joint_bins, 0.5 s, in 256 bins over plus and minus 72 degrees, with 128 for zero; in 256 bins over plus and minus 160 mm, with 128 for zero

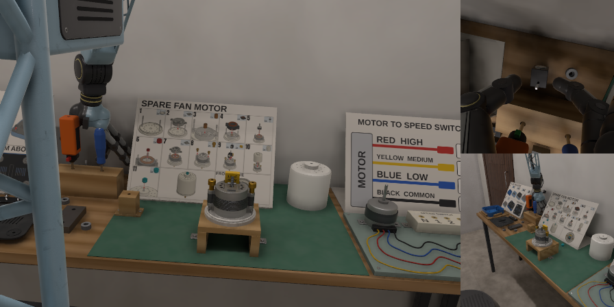R joints 3 80 29 75 -49 24 123, 838 235 866, 16 18 -97, 21 -97 -14, 47, tips 0 -36 176, 30 124 158, 0 34 178, -30 124 157. Torso joints 796. Base. Camera -286 -278 1285, 95 6 -32, 9 -99 6

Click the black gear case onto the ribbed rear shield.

128 128 128 128 128 128 128 80 128 128 128 128 128 128 128 128 128 128 128 128 128 128 128 128
